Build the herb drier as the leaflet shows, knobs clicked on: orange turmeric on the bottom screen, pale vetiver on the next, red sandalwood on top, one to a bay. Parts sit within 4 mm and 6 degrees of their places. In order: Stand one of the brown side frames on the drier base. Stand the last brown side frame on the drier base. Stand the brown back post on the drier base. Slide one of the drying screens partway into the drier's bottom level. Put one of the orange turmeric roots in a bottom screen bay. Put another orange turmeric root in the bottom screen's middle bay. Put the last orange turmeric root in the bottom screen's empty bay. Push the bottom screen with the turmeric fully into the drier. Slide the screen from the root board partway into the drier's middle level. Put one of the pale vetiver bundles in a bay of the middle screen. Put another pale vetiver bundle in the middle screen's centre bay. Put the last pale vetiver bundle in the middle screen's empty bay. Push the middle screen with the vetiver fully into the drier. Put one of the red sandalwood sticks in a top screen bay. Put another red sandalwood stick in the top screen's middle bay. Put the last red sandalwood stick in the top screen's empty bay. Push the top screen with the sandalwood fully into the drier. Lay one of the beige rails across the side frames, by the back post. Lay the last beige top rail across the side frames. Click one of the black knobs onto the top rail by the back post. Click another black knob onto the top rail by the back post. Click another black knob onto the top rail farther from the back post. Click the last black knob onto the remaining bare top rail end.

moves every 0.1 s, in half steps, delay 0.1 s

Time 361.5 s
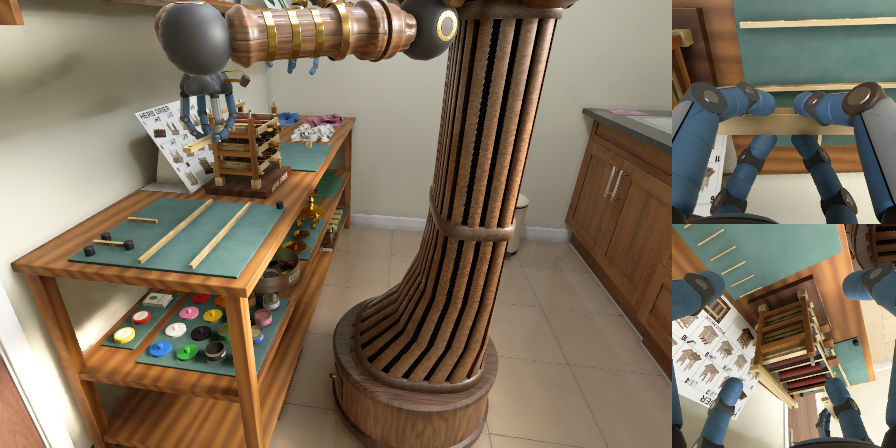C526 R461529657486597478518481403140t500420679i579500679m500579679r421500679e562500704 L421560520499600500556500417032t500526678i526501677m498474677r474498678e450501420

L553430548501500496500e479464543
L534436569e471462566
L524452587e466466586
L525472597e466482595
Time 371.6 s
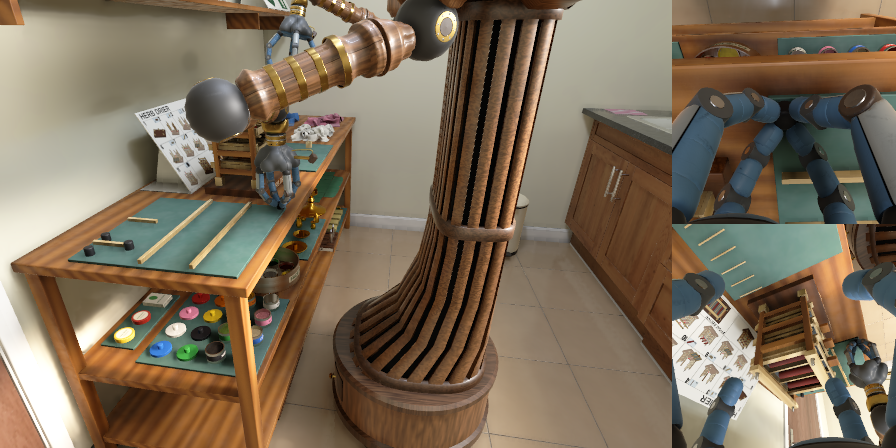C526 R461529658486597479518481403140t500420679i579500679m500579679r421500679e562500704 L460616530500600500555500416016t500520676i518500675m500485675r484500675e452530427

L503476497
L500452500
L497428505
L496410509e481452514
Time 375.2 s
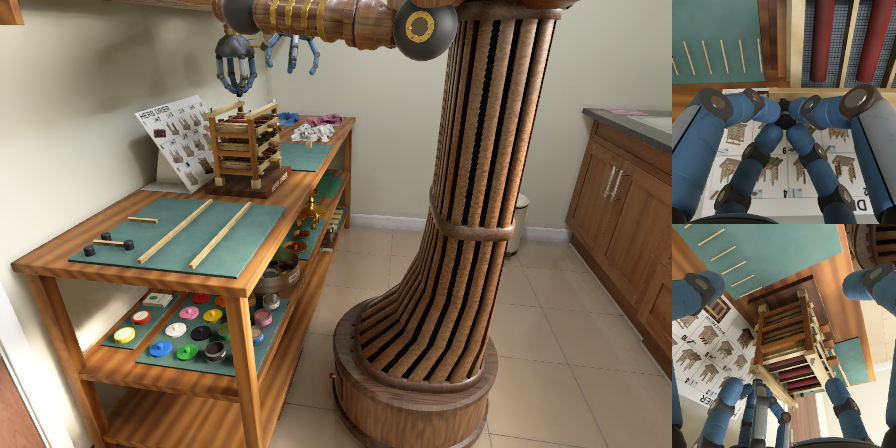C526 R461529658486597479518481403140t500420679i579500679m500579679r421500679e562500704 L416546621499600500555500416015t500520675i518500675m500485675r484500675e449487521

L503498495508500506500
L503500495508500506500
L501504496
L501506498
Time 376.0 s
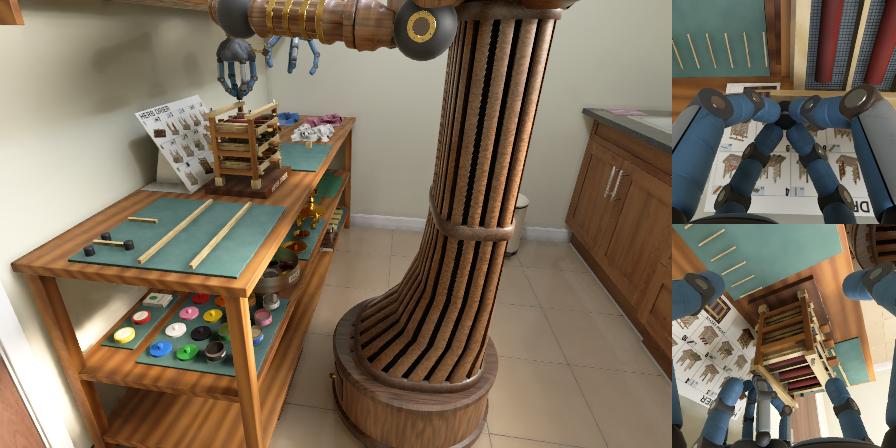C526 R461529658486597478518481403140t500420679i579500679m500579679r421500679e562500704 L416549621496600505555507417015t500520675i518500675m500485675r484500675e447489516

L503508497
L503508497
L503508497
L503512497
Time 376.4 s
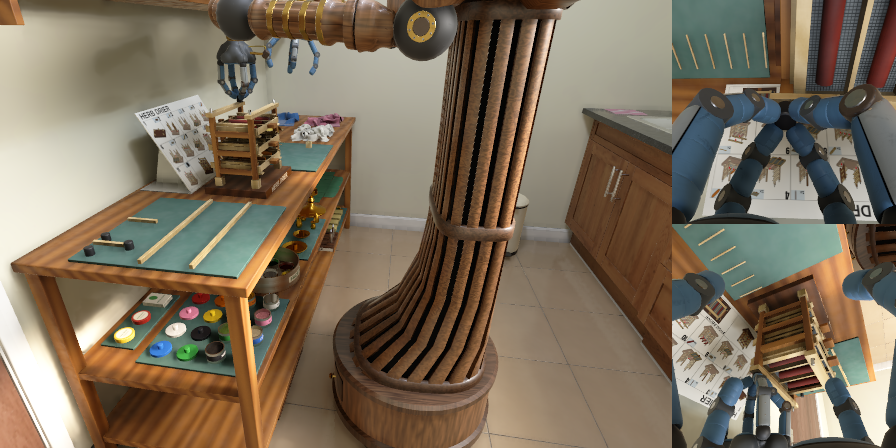C526 R461529657486597479518481403140t500420679i579500679m500579679r421500679e562500704 L416550621495600506555507417015t500520675i518500675m500485675r483500675e446490516

L503516497
L503520495e502504508
L503522495e502508506
L503524497i484501491m501517490r518500490e502516508
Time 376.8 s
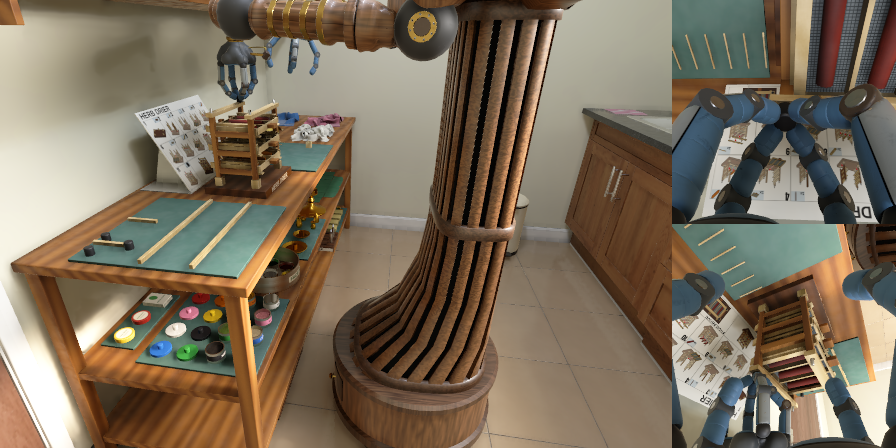C526 R461529657486597478518481403140t500420679i579500679m500579679r421500679e562500704 L416551621495600506555507417015t500519675i517499674m499484675r483500675e446490516

L503530497e502518508
L503534497
L501500498500500500500
hold
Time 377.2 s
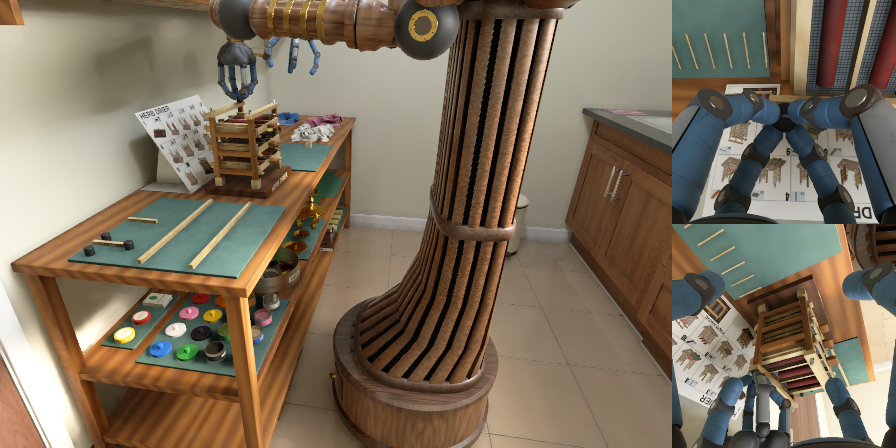C526 R461529657486597479518481403140t500420679i579500679m500579679r421500679e562500704 L416551621495600506555508417015t500519674i518499674m500484675r483499675e446490516

hold
L503502495
hold
hold
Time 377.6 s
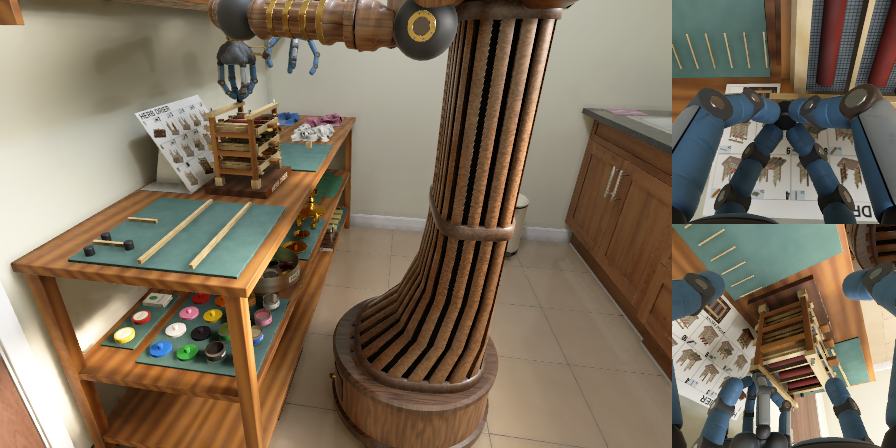C526 R461529658486597479518481403140t500420679i579500679m500579679r421500679e562500704 L416551621495600506555508417015t500520675i518499675m500485675r483500675e446490516

R501500498 L501498498
hold
Lt500489494m500515490
hold
L503498497
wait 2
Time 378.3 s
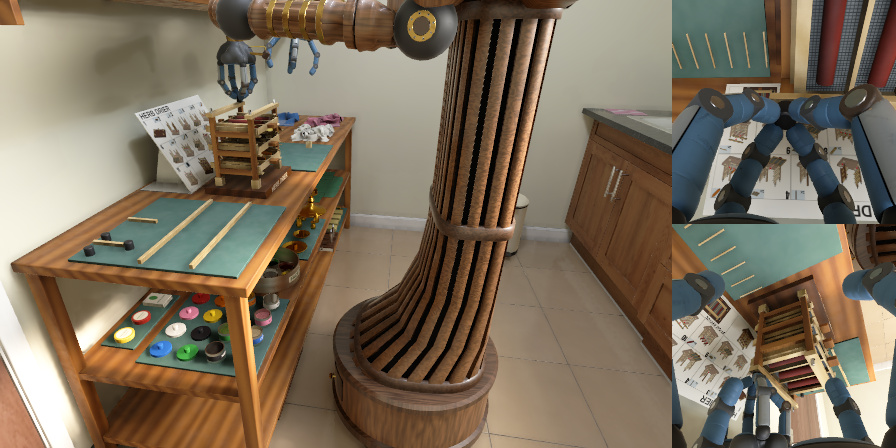C526 R461529657486597479518481403140t500420679i579500679m500579679r421500679e562500704 L416550621495600506555508417015t500520675i518499675m500485675r483500675e446490516

hold
Lt500490494m500514491r517500490
Lt500492496i486501493m500511494r514500492
Lt500493496i489501494m500509495r512500493
L503500495t500494497i490501494m500508496r511500494
L503502495t500495497i491501495m500506496r509500495
L503492495t500495498i492501496m500506497r508500496
L503478495t500496498m500505497
L500462479i493501496r507500496
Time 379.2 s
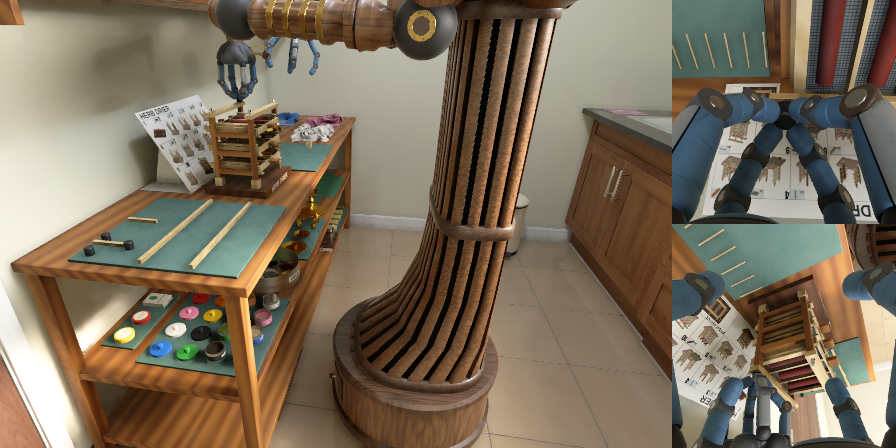C526 R461529657486597479518481403140t500420679i579500679m500579679r421500679e562500704 L416550621495600506555508417017t500520676i518500675m500484675r483500675e446490515

L499454452t500500501i498500500m500500499r501500500
L495468422t500508505i512500506m500488505r487500506e477488440
L492488403499500498500m500488506e475498416
L493498423e483502438
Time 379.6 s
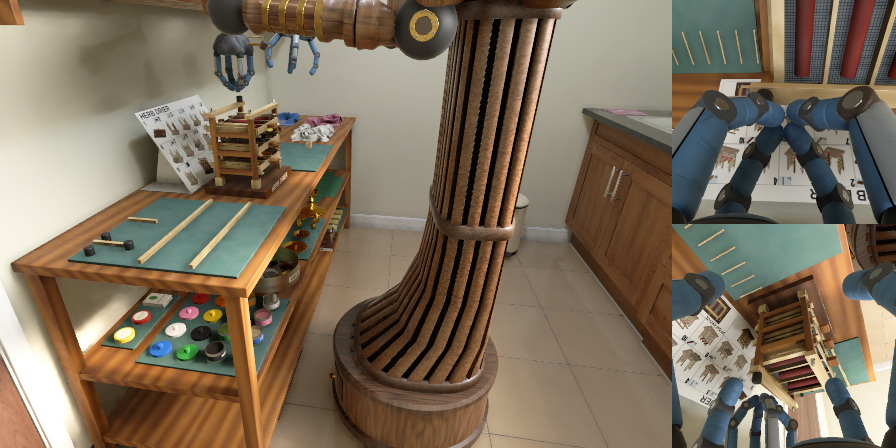C526 R461529658486597478518481403140t500420679i579500679m500579679r421500679e562500704 L415542609494600506555508417019t500521677i518500676m500482675r483500676e441486500

L497500466i504500502
hold
L505500503
hold
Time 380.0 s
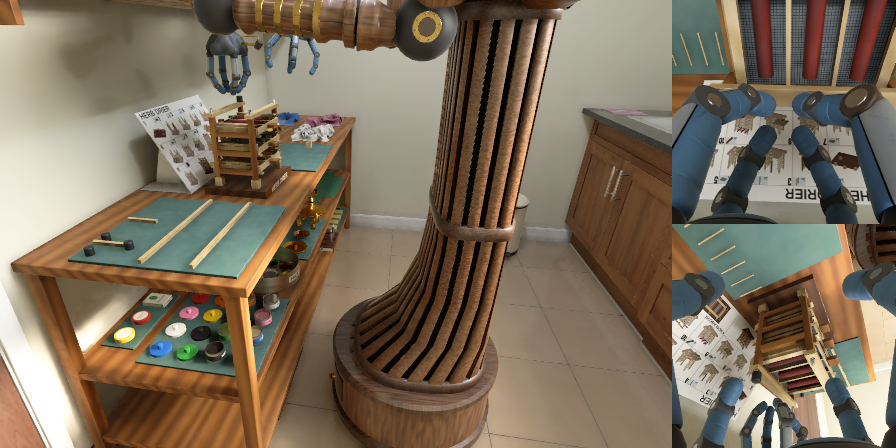C526 R461529657486597479518481403140t500420679i579500679m500579679r421500679e562500704 L414542602495600506555508417029t500524679i524500679m500476679r476500678e440486496

hold
hold
L500498479
L500498463
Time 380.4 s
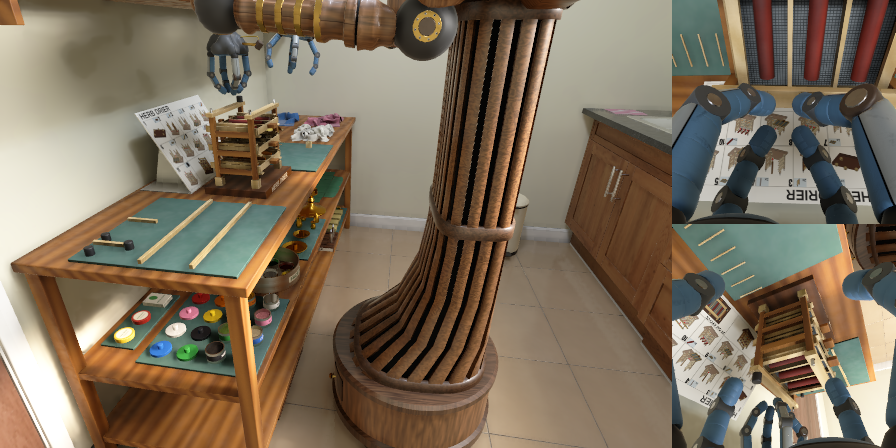C526 R461529657486597479518481403140t500420679i579500679m500579679r421500679e562500704 L414543602496600506555507417029t500524679i525500679m500476679r476500679e440486497

L495496437
L493496415e489504424
L490496397e491500409
L490498391e496502404
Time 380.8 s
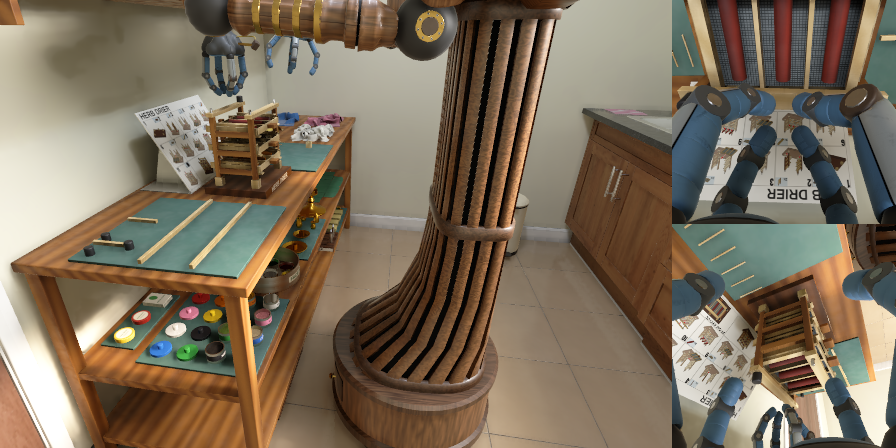C526 R461529658486597478518481403140t500420679i579500679m500579679r421500679e562500704 L412542590495600506555508417029t500524679i525500679m500476679r476500679e438487484

L490498389
L488498389
L484506390e509512406
L481514393e513512411
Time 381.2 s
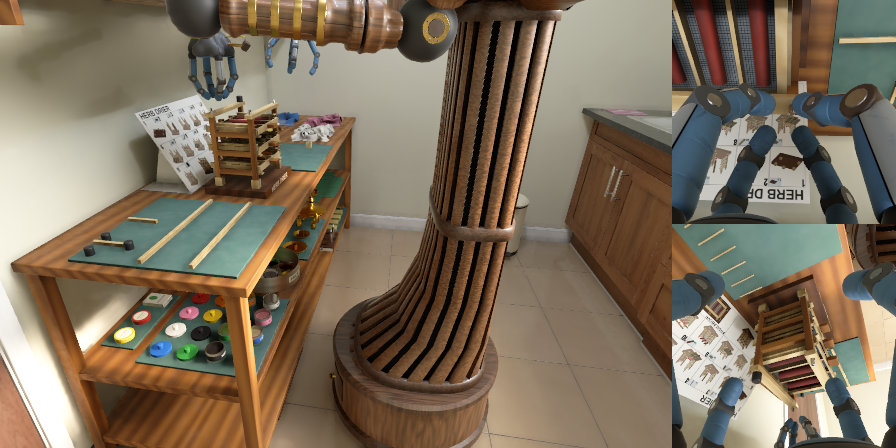C526 R461529657486597478518481403140t500420679i579500679m500579679r421500679e562501704 L410542566495600506555508417029t500524679i525500679m500476679r476500679e438488461

L473522395e514518423
L468532399e517524427
R502498499 L463540404498500499500e517528435
L462544409e516530446
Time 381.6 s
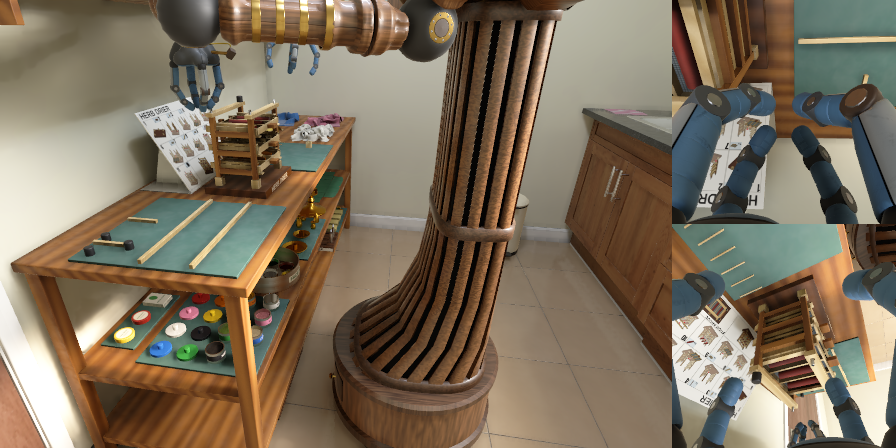C526 R461529657486597478518481403140t500420679i579500679m500579679r421500679e562501704 L404547543495600506555508417029t500524679i525500679m500476679r476500679e442492441

L460548409498500499500e516528454
L458548410498500499500e518528453
L459546412498500499500e519524457
L460548409e518528462
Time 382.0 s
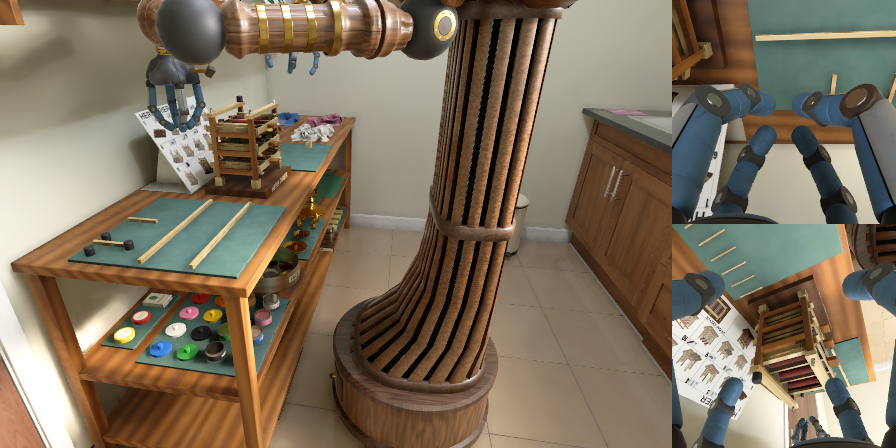C526 R461529658486597478518481403140t500420679i579500679m500579679r421500679e562501704 L393559521497600505555506416029t500524679i525500679m500476679r476500679e447500426

L458546410498498501500e520520461
L460550409498498499500
L459546412
L461548411498500501500
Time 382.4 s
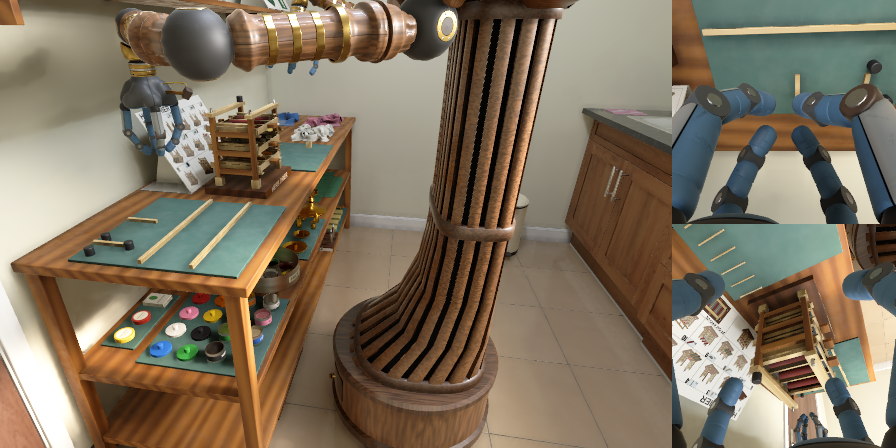C526 R461529658486597479518481403140t500420679i579500679m500579679r421500679e563501704 L385569504498600504555504417029t500524679i525500679m500476679r476500679e451504419

L461548411496500501500e513516480
L458546410e510514485
L458544410498500501500e511518487
L461548411e508520492
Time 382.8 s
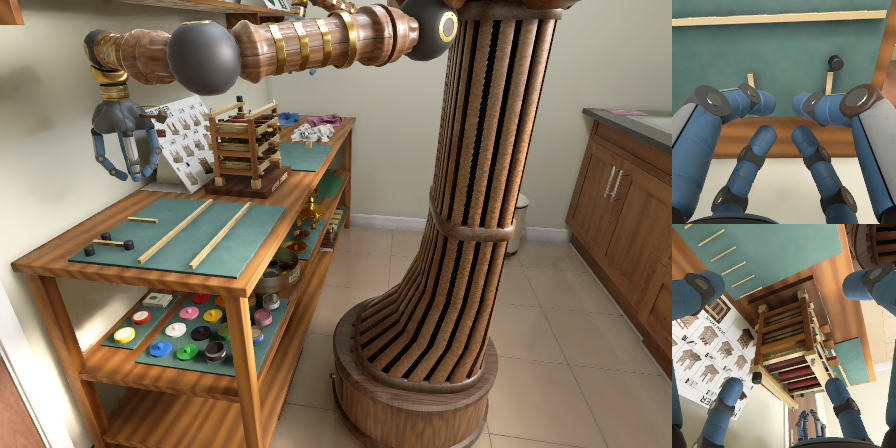C526 R461529658486597479518481403140t500420679i579500679m500579679r421500679e563501704 L375580484499600502555502417029t500524679i525500679m500476679r476500679e455508413

L459548412498500501500e502518499
L461550413
L467554424498500501500
L473558439
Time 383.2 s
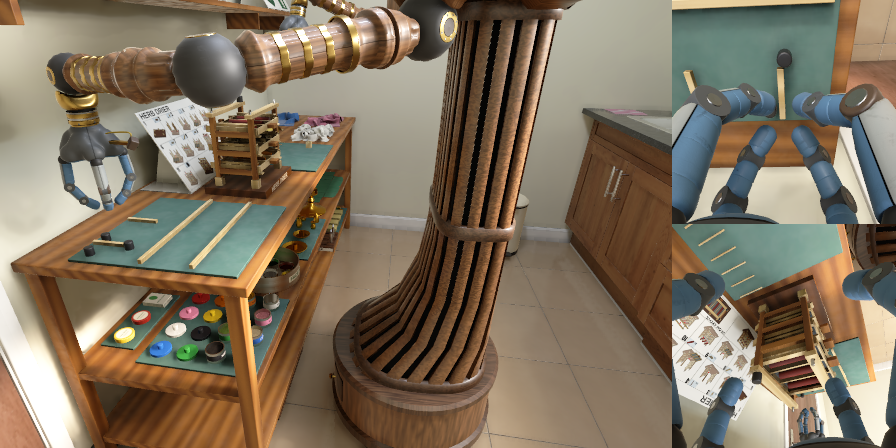C526 R461529658486597479518481403140t500420679i579500679m500579679r421500679e563501704 L366591465500600501555501416029t500524679i525500679m500476679r476500679e456513411

L486550464
L496538485
L499520498
hold
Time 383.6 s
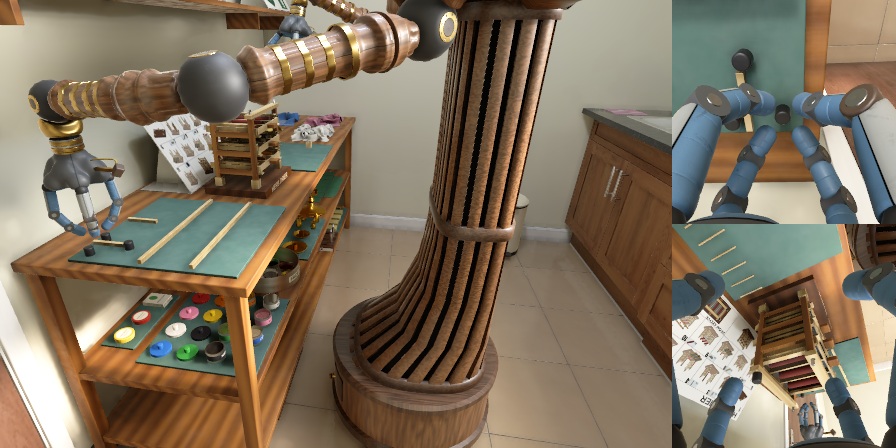C526 R461529658486597479518481403140t500420679i579500679m500579679r421500679e562501704 L362602456500600501555501416029t500524679i525500679m500476679r476500679e457519413

L502496499498500501500
hold
L500500500
L492506502e485496521
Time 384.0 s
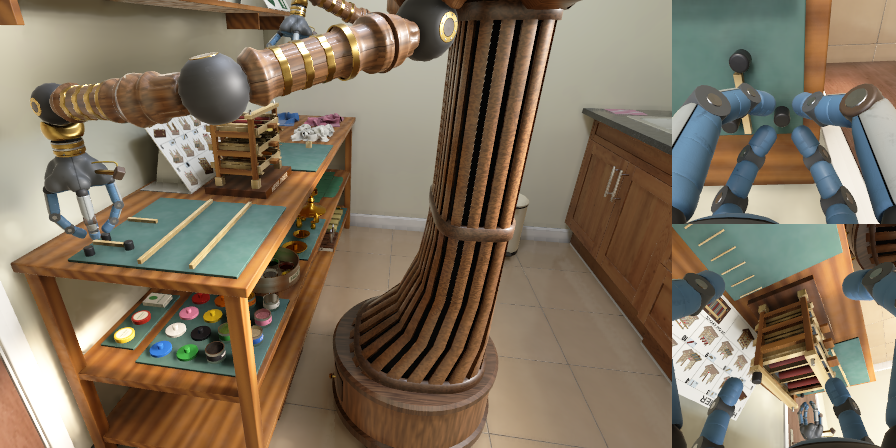C526 R461529658486597479518481403140t500420679i579500679m500579679r421500679e562501704 L362603456500600500555500416029t500524679i525500679m500476679r476500679e456519413

L481512505
L467522509
L464536512498498501500
L475544509
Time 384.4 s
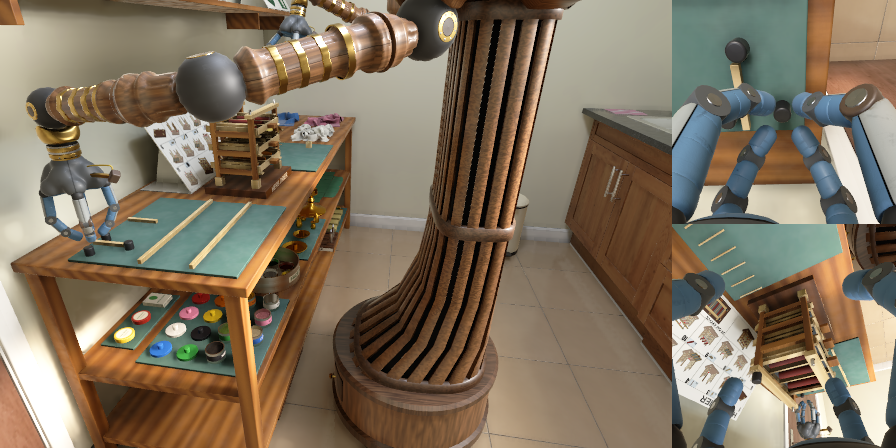C526 R461529658486597479518481403140t500420679i579500679m500579679r421500679e562501704 L357606457500600500555500416029t500524679i525500679m500476679r476500679e453519419

L490544503
L499534498
L503522497
L503512497
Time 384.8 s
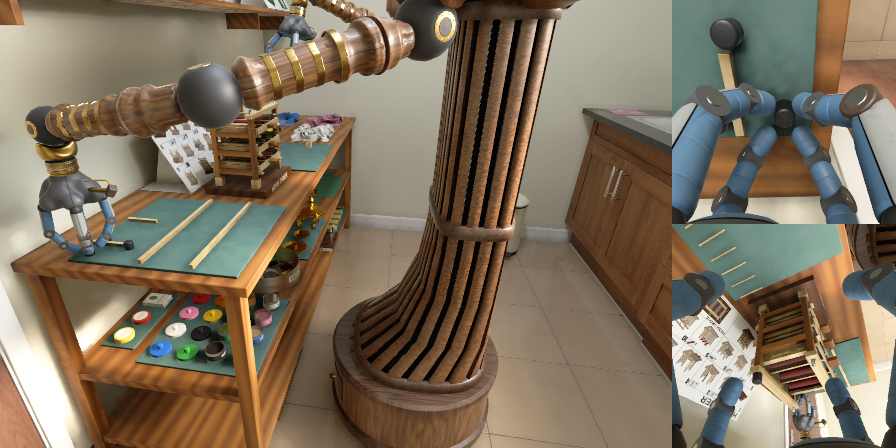C526 R461529658486597479518481403140t500420679i579500679m500579679r421500679e563501704 L353615459501600499555499417029t500524679i525500679m500476679r476500679e451524427

hold
hold
hold
hold
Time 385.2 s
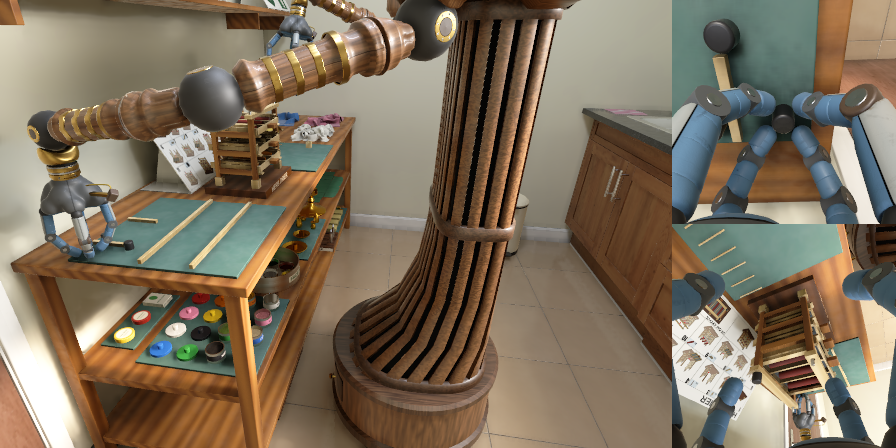C526 R461529658486597479518481403140t500420679i579500679m500579679r421500679e563501704 L353617458500600499555499417029t500524679i525500679m500476679r476500679e451525427

hold
Lt500495500i495500500m500505500r504500500
hold
Lt500495500i495500500m500506500r505500500
Lt500495500i495500500m500506500r505500500
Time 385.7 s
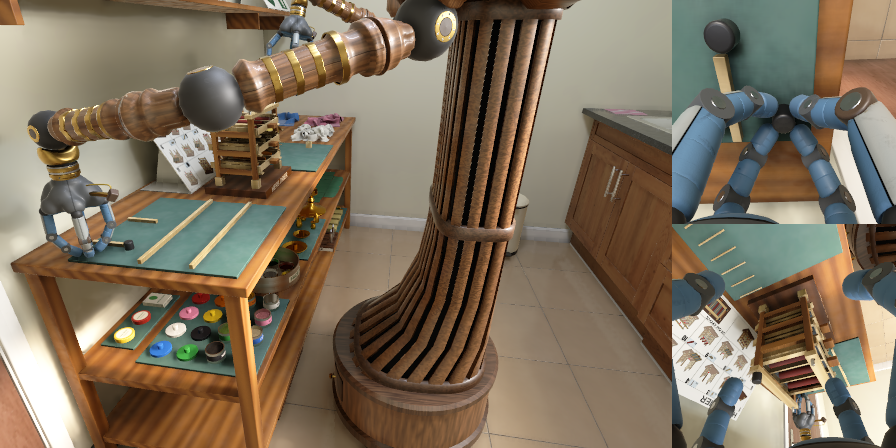C526 R461529658486597479518481403140t500420679i579500679m500579679r421500679e563501704 L353617458500600499555499417021t500520679i521500679m500479679r478500679e451525427

Lt500499500i495500500m500501500r505500500
Li499500500r505500500
Lt500493496i490500494m500512494r509500495
Lt500486492i481500488m500522488r518500489
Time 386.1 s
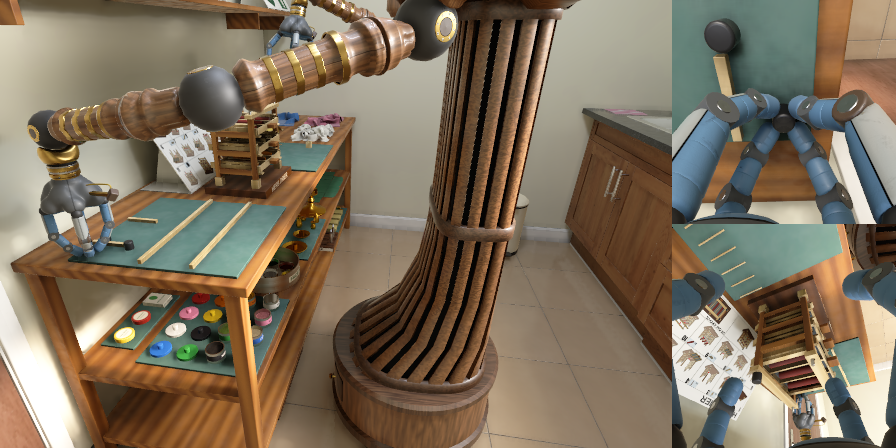C526 R461529658486597479518481403140t500420679i579500679m500579679r421500679e563501704 L353616458500600499555499417020t500520679i520500680m500480680r481500680e451525427

Lt500483490i476500485m500525485r522500485
Lt500487493i481499489m500520489r517500489
hold
hold
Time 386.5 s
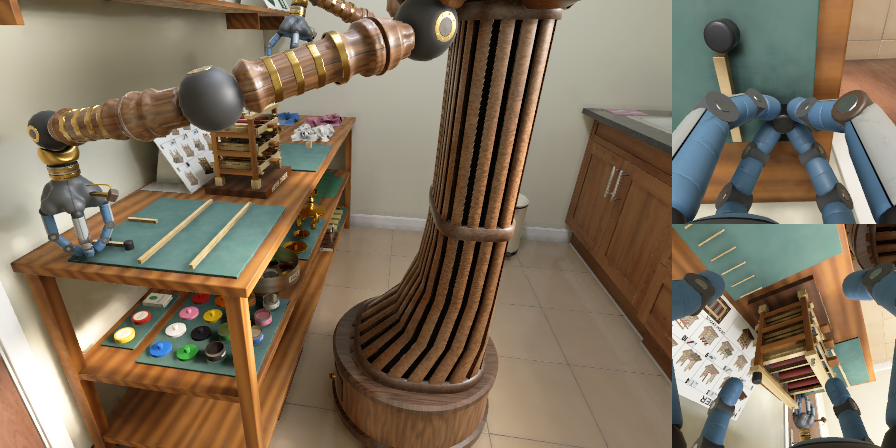C526 R461529658486597479518481403140t500420679i579500679m500579679r421500679e563501704 L353617458500600499555499417016t500518678i518500679m500482679r482500678e451525427

hold
hold
L502490499
L502474499
L508454506e498476492
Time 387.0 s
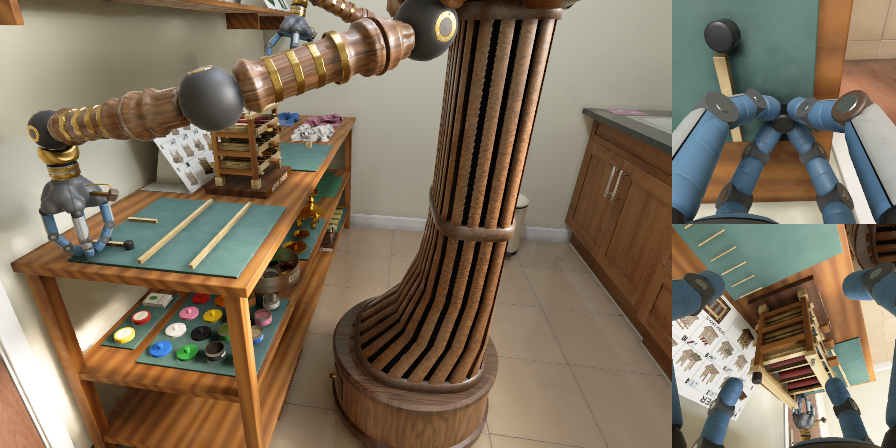C526 R461529658486597479518481403140t500420679i579500679m500579679r421500679e563501704 L353615459500600499555499417016t500518678i518500679m500482679r482501678e451524426

L517436518e500466484
L530426535t500487493i480500489m501521488r518499490e504466478
L544428552t500485492i478500487m501523486r520499488e505470480
L553432562t500483491i475500485m501526484r523499486e504476484
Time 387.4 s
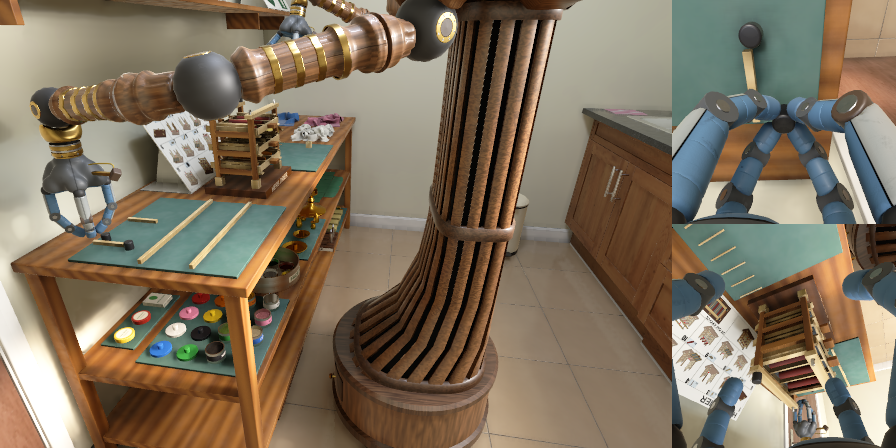C526 R461529658486597479518481403140t500420679i579500679m500579679r421500679e563501704 L357604463500600499555499417016t500518678i518500679m500482679r482501678e452518421

L556436567t500483490i474500484m501527483r524499485e500476492
L554436568e496474499
L554436568e495478504
L555436570e492476508
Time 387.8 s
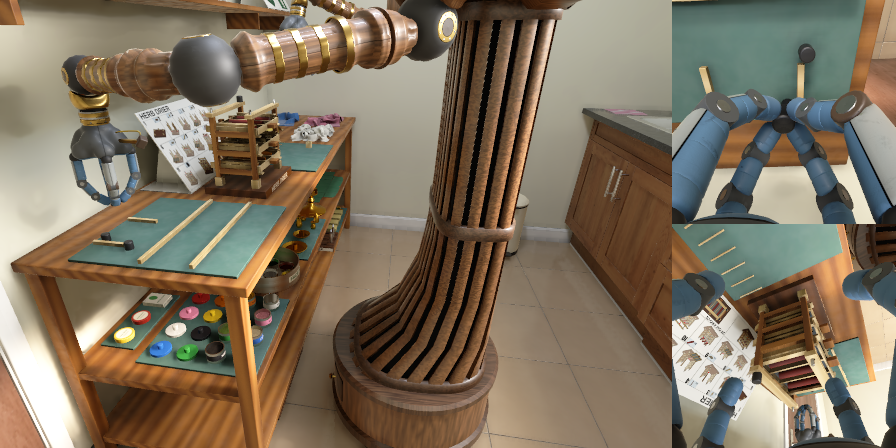C526 R461529658486597478518481403140t500420679i579500679m500579679r421500679e562501704 L368589478499600499555499417016t500517678i518500679m500482679r482500678e453512416

L557436569e491474511
L556436567e488474516
L554434568e488474518
L554436568e484472525
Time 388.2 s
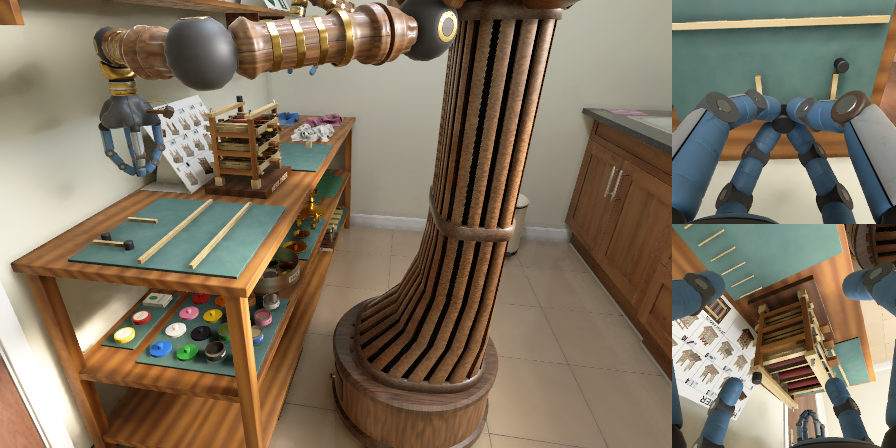C526 R461529658486597478518481403140t500420679i579500679m500579679r421500679e562501704 L380575493499600499555500417016t500517678i518500679m500482679r482500678e452505417

L554436568e486472525
L554436568e483470530
L554434568
L556434567
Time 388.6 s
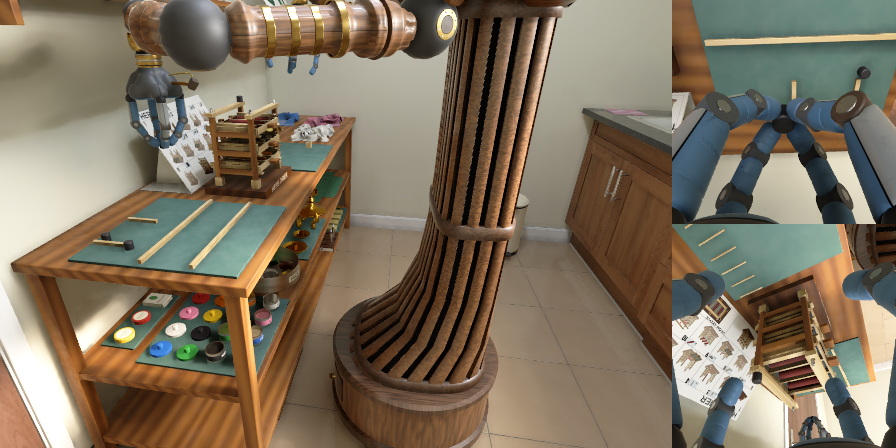C526 R461529658486597479518481403140t500420679i579500679m500579679r421500679e562501704 L392561508499600499555500417016t500517678i518500679m500482679r482500678e449498421

L555434570
L551440573e479470551
L547444578e477468560
L537454587e476472571
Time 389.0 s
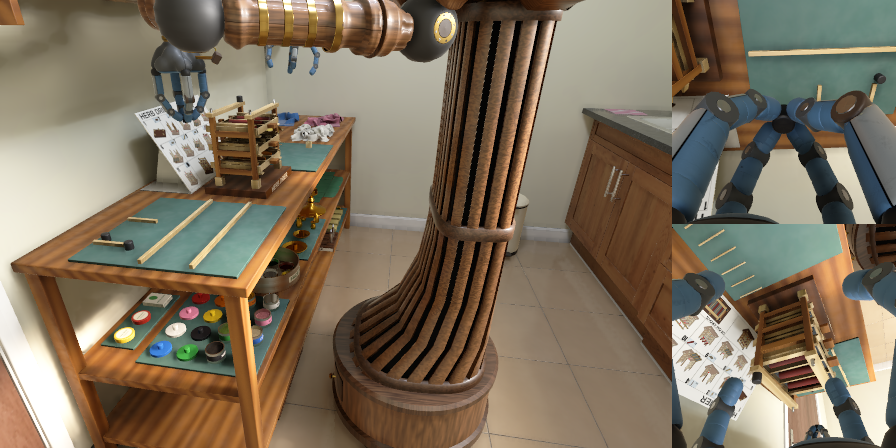C526 R461529658486597479518481403140t500420679i579500679m500579679r421500679e562501704 L403548524499600499556499417016t500517678i518500679m500482679r482500678e446492430

L520470596502500499500e474482586
L505484600e475492596
L493496602e478496601
L487508597m502527482e484504598
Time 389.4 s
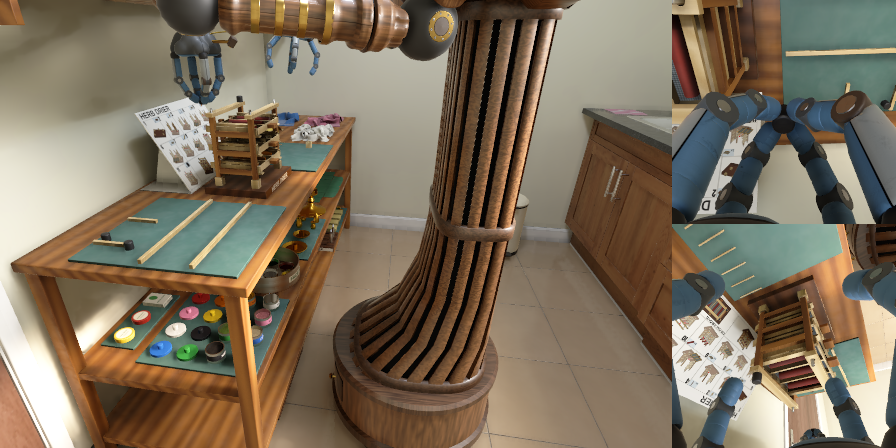C526 R461529658486597479518481403140t500420679i579500679m500579679r421500679e562501704 L408541545500600499556499417016t500517678i518500679m500482679r482500678e440487448

L487516589e488508592
L492520569e493510572
L500522544
L503518520
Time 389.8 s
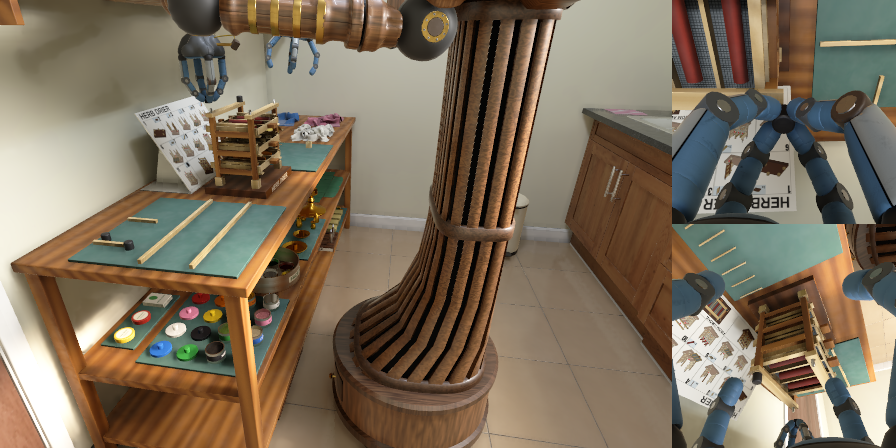C526 R461529658486597479518481403140t500420679i579500679m500579679r421500679e562500704 L405544565501600499556499417015t500517678i518501679m500482679r483500678e438487467

L503510503
hold
hold
hold
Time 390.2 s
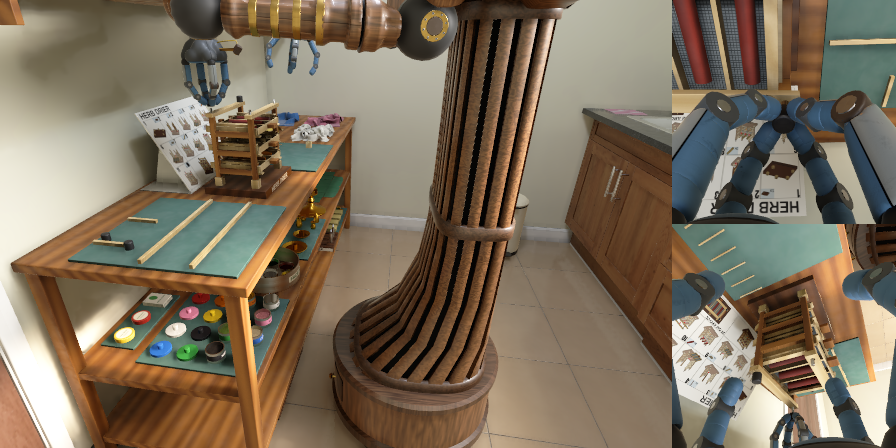C526 R461529658486597479518481403140t500420679i579500679m500579679r421500679e562500704 L405546568500600499556500417015t500517678i518501679m500482679r483500678e437489469

L501500498
L501504496
L501508496
L501510498
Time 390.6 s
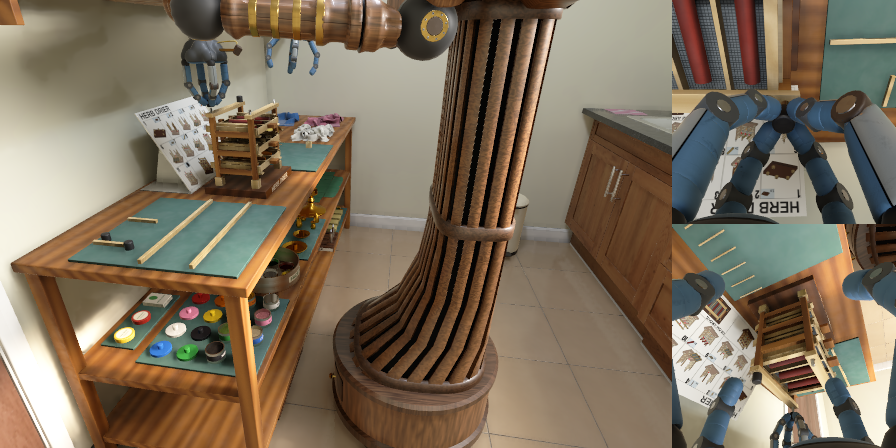C526 R461529658486597478518481403140t500420679i579500679m500579679r421500679e562500704 L405547568500600500556500417015t500517678i518501679m500482679r483500678e437489469

L501510498
L503508497
L503510497
L501510498
